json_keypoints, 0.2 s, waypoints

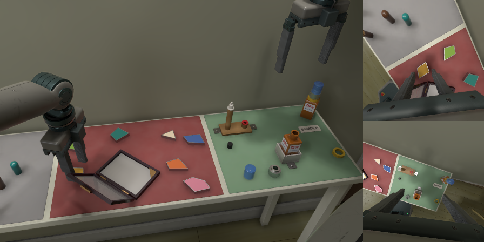R 598 -433 1050, 0 0 -100, -6 -100 0, 128. L 677 187 820, 0 0 -100, 82 -57 -1, 55. Camera 85 150 1489, 67 -31 -68, -40 -92 2
{"right": {"points": [598.7, -433.6, 1169.7, 603.0, -359.3, 1049.9, 593.9, -507.1, 1049.5]}, "left": {"points": [677.3, 186.1, 940.4, 707.6, 165.1, 820.2, 646.1, 208.1, 820.6]}}

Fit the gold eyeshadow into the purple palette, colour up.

{"right": {"points": [598.6, -433.5, 1169.7, 603.0, -359.3, 1049.9, 593.9, -507.0, 1049.5]}, "left": {"points": [677.8, 187.3, 927.6, 708.1, 165.1, 807.6, 647.0, 208.6, 807.6]}}
